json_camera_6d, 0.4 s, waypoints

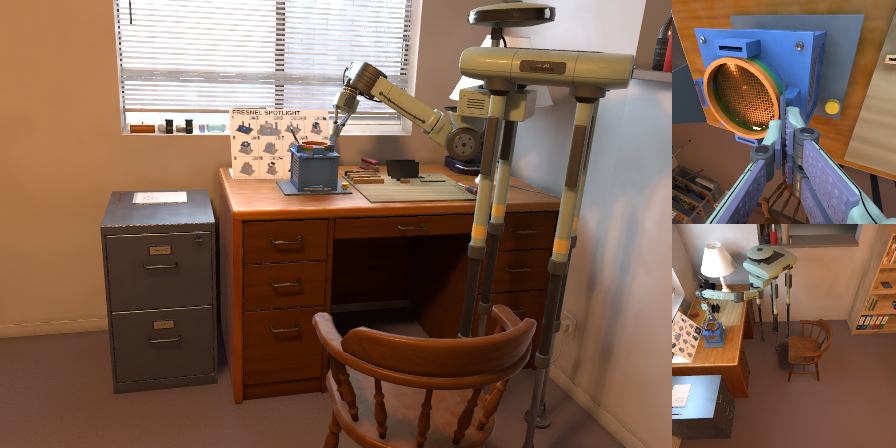R -3 -349 2254, -34 94 -1, 88 32 36, 1. Base. Camera 576, 5 -95 -31
{"arm": {"position": [-0.003, -0.349, 2.254], "rotation": [-0.339, -0.109, 0.934, 0.877, 0.323, 0.356], "gripper": 0.001}, "base": [0.000, 0.000, 0.000]}

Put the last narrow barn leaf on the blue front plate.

{"arm": {"position": [-0.002, -0.347, 2.254], "rotation": [-0.340, -0.110, 0.934, 0.876, 0.324, 0.357], "gripper": 0.000}, "base": [0.000, 0.000, 0.000]}
